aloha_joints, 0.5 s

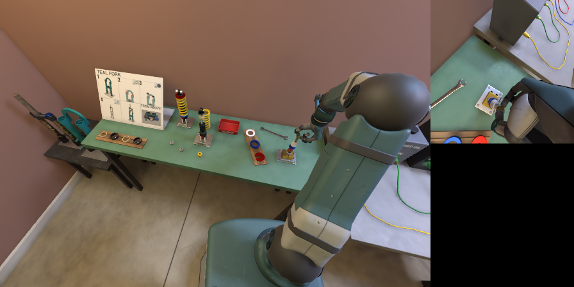R joints 25 30 101 49 86, 534 -185 171, 22 56 -80, -29 -74 -60, 3, tips 19 33 107, 18 59 107, 7 44 63. Torso joints 655. Base. Camera 14 176 798, 60 3 -80, 4 -100 0
[0.439, 0.530, 1.762, 0.849, 1.509, 0.04, 0.019, 0.033, 0.107, 0.018, 0.059, 0.107, 0.007, 0.044, 0.063, 0.655, 0.000, 0.000, 0.000]

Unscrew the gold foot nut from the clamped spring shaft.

[0.434, 0.616, 1.617, 0.911, 0.418, 0.00, 0.018, 0.042, 0.102, 0.020, 0.052, 0.104, 0.007, 0.044, 0.063, 0.655, 0.000, 0.000, 0.000]
